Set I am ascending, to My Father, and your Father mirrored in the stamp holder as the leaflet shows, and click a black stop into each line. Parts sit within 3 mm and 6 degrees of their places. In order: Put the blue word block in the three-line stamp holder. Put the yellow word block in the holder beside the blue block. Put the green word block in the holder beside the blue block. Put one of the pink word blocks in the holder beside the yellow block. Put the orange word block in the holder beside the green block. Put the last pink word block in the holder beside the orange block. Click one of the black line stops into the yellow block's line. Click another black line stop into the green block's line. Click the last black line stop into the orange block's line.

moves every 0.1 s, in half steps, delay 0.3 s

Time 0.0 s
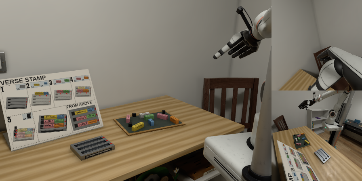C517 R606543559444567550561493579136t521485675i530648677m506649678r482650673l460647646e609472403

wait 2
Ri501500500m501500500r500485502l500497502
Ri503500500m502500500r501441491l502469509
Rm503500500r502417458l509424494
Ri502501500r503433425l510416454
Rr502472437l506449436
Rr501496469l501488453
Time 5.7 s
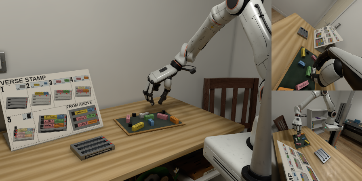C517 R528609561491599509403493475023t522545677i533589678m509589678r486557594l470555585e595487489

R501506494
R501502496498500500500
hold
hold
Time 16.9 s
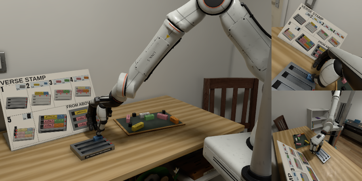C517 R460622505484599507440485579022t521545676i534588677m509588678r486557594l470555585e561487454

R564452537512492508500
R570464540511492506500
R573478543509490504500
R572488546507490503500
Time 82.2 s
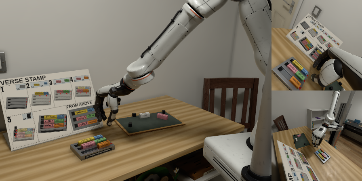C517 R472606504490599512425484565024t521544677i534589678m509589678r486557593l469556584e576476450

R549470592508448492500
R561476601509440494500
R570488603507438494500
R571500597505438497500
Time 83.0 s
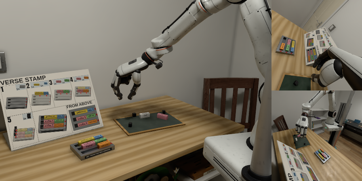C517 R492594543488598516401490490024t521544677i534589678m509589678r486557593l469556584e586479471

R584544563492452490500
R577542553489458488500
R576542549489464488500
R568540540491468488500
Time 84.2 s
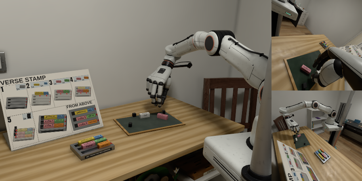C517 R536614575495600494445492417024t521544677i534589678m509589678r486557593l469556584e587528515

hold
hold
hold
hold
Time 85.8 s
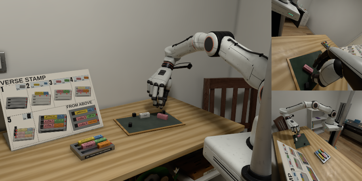C517 R537618572497600494446493416024t521544677i534589678m509589678r486557593l469556584e587524513

R504526491
R503522497
R502514498
R502506498
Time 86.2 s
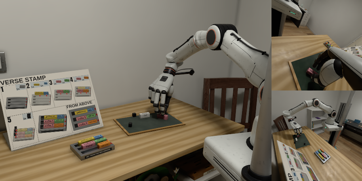C517 R538623567496600494447493416024t521544677i534589678m509589678r486557593l469556584e587520511

hold
hold
Rt500505500i500495500m500496500
Rt500506500i500494500m500494500
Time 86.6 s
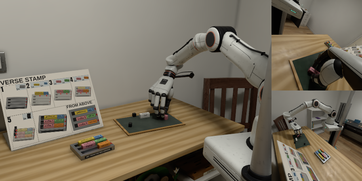C517 R539626567496600494447492416024t521544677i534589678m509589678r486557593l469556584e587522512

Rt500503499i500498499m500498499
Rt501508497i499496498m500497498r500500499l501500499
Rt501514496i499493498m500495498r500500496l501501496
Rt502519494i498490497m499491497
Rt502524492i498487496m499489495r500500496l501501496
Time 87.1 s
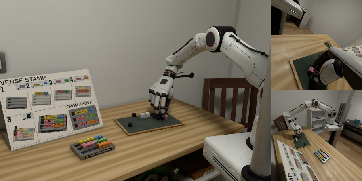C517 R539626567496600494447492416016t521548677i534585678m509585678r486557593l469556584e587522512

Rt502522492i498488496r500500496l501501497
Rt502520493i498490496m500491496r500500496l501501497
R502496498t502518494i498491497m500492497r500501496l500501497
R502486498t502517495m500493497r499501496l500500497
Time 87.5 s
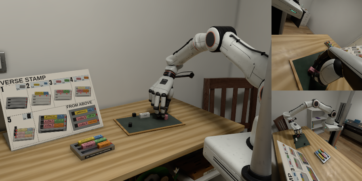C517 R539626567496600494447492416013t521550676i534583678m509584677r486557588l470557579e587522512

R502472500r499501496l500501497
R502458500t502516495i498491497r499501496l500501497
R497450495500504500500i499492497l500501498
R475446481503514503500t501515495m499493497r500502498
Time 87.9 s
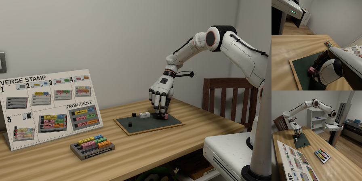C517 R539625567496600494447492416013t521550676i534584678m509584677r486558583l470558575e587522512

R454442467506524507500t501515496i499492498
R439440454506530511500r500502499
R429444446507534513500
R423448441507540513500t502514496i498493498m500494498
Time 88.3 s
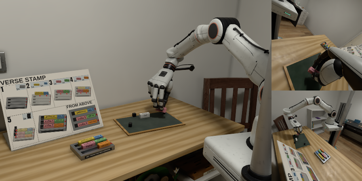C517 R534614564494600496441493420013t521550676i534583678m509584677r486559580l469559573e588514509

R416452435507544513500t502513496i498494498m500495498
R413458429507548513500t501511497i499494498
R412464425506548511500t501510497i499495498m500496498
R410470419502552510500t501509497
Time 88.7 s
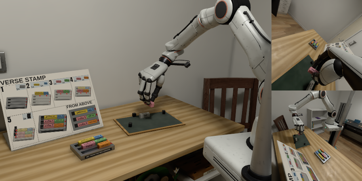C517 R515601552486599506419491443013t521550677i533584678m509584678r486560580l469559573e588490489

R414476415498556509500
R421484413495556507500t501510497
R423488411495556505500t501513496i499493498m499495498
R426496408493554504500t502515496m499494498
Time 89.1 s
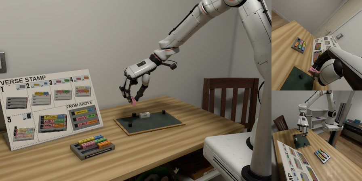C517 R497596538485598513404488473014t521549676i533584678m509584677r486561580l469559573e588480475

R432504404491554506500t502516495m499493497
R436512404493556506500i499492497
R442520402493554504500t502514495
R445532398493554504500
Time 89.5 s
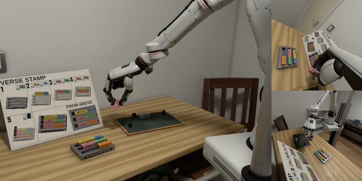C517 R480595519488598514402486516013t521550676i534584678m509585678r486561580l469559573e586474459

R449542399497554505500
R456552401499550506500t502517495
R466558413500540508500t502519494i498491497m500492497
R475554434500530508500t502520494
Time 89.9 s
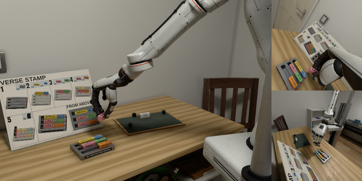C517 R468602498492599512418486556013t521549676i534583678m508584677r486561580l469559573e579474449

R483546451501522506500t502519494i498490497
R489532468501514504500
R496522480499508504500
R500510492t502517495i499491497
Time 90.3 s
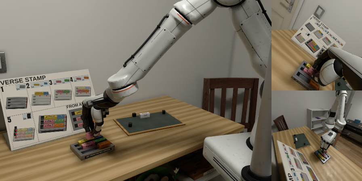C517 R460614482490598515439482577013t521550676i533584678m509584677r486561580l469559573e565481441

R501504496
Rt502516495i499492497m500493497
Rt502515495
Rt502515496i498493498
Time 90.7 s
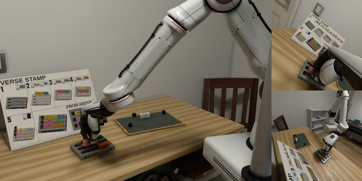C517 R459618478489598516444481580013t521550676i534583678m509584677r486561580l469559573e560485439

Rt501514496
hold
Rm499494498
R502498500500502500500t501513496
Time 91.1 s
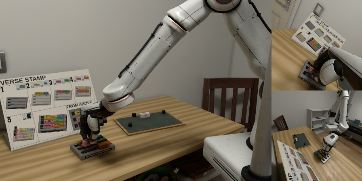C517 R459618478489598516443481580013t521550676i534584678m509584677r486561580l469559573e559485439

Rt501512496i499493498
R504504499504500501500
R507512496509498502500i499494498m500495498
R509516494511498504500
R507516494511500504500
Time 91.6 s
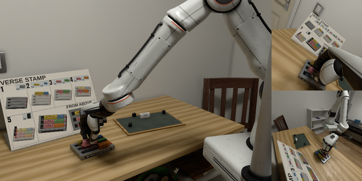C517 R459618478489598516444481581013t521550676i533584678m509584678r486561580l469559573e559485439

R509518494511500506500
R507516494512500508500t502514496i499493497m499494497
R505510497508500508500
R503506497
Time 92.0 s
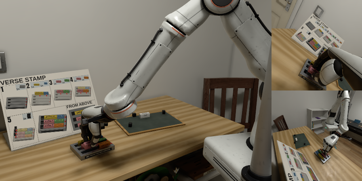C517 R460621477487597523444474578013t521549676i534584678m509584678r486561580l469559573e557487437

R506502499t502516495i499492498m500493497
R507500496498500498500t502518494
R504498499492500493500i498491497m500492497
R499498506485500487500i498491497
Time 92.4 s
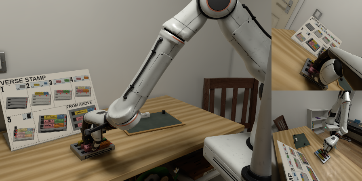C517 R460624477483594528445467577013t521549676i534584677m508584677r486561580l469559573e554489435

R498500509482500485500t502517495
R500500508483500489500
R501500506488500492500
R503498505t502516495m499492497
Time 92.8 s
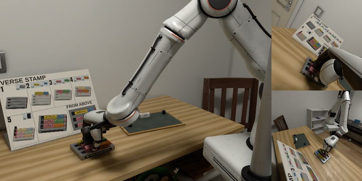C517 R461624477487596523444474578013t521550676i534584678m509584677r486561580l469559573e555488437

Rt501515495i499492497m499493497
Rt501514496i499492498
hold
hold
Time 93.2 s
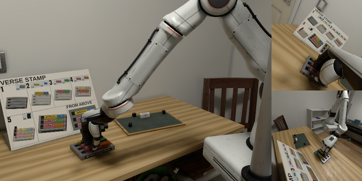C517 R461625478493599514442484580013t521550676i534584678m509584677r486561580l469559573e556487439

Rt501513496i498493497m500494497
Rt500506498i499497499m500497499
Rt500500499i500501500m500501500
Rt500499500
Rt500499500i500502500m500502500
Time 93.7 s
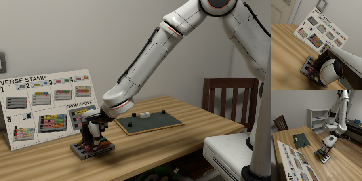C517 R461625478493599514442484580013t521550676i534584678m509584677r486561580l469559573e556487439

Rt500498500i500502500m500502500
Rt500498500i500503500m500503500
Rt500498500i500504500m500503500
Rm500503500
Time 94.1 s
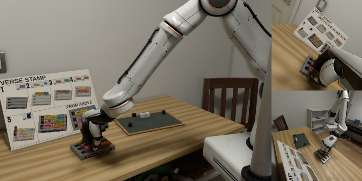C517 R461625478493599515443484580017t521547676i534585678m509586678r486561580l469559573e556487439

Ri501504501m500503501
hold
R500498500
R498494500
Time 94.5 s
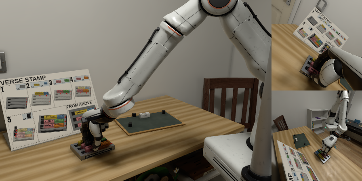C517 R461625478493599515442484580021t521545676i534587677m509588677r486561580l469559573e556487439

R499486504495498505500i501503501m500502501
R500478510487494515500
R502480516485492516500m500498500r501500500l499500500
R498488519i499500499r500500504l499499502
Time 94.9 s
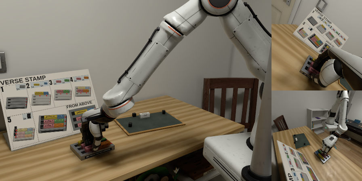C517 R461624477493599515442484580022t521545676i534588678m509589678r486561580l469559573e557487439

R492496518t500499500i499499499r500498505l501497508
R487500517r500496506l501498505
R491502514r500498508l502497505
R498504509i499499500l501498504
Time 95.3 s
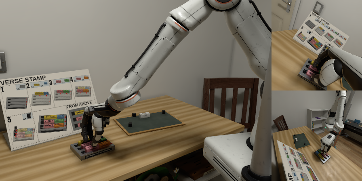C517 R460621480485599507441486579023t521545676i535590678m509589678r487560581l468559573e561484443

R500502502r499501505
R502500500r499500503l501500502
Rl501501502
hold
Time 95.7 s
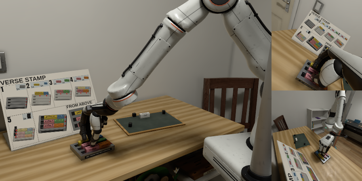C517 R458622483485599506441486579023t521544676i534589678m509588678r486557590l470555581e559485444

Rt500500501r500500501l500501501
R502484500
R502458500
R500454500
R502478500
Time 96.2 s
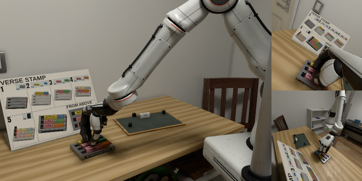C517 R458622483485599506441486579023t521545676i533589678m509588678r486557593l470555584e559485444

hold
hold
hold
hold
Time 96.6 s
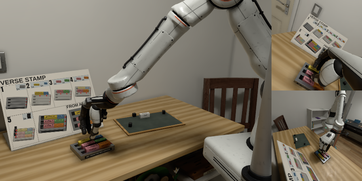C517 R458615483485599506441486579023t521544677i533589678m509588678r486557594l470556584e563482443

hold
R502498502
hold
R502498502
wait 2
Ri500501501
Rt500492501i500510503m500495495
Rt500474503i497530504m499479477
Rt500456501i495543501m499475453
Rt500454497i491544495m500483443
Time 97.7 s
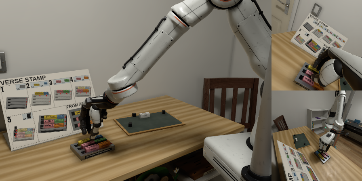C517 R458615483485599506441486579023t521544677i533589678m509588678r486557594l470556584e563482444

Rt500467495i492528494m501498459
Ri494513496m501500480
Ri497504499m501500492
hold
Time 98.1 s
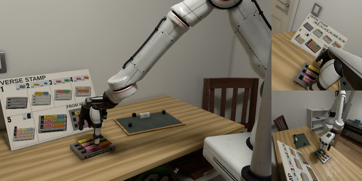C517 R458615483485599506441486579085t521495678i526641679m508561618r486557594l470556584e563482443

hold
R519490522499512504500t501508501i500491502
R537482547498524509500t501513502i500488502
R553482572498536511500t500516501i500488501
